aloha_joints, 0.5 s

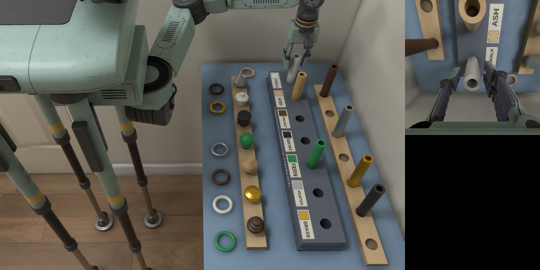R joints -78 102 78 92 77 101 73, 679 270 128, 0 0 -100, -100 -1 0, 45. Torso joints 618. Base. Camera 356 -656 901, 1 62 -78, 100 -1 0
[-1.366, 1.781, 1.368, 1.609, 1.349, 1.758, 1.280, 0.37, 0.618, 0.000, 0.000, 0.000]

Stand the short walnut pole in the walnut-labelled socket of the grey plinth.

[-1.293, 1.884, 1.302, 1.464, 1.276, 1.856, 1.309, 0.37, 0.618, 0.000, 0.000, 0.000]
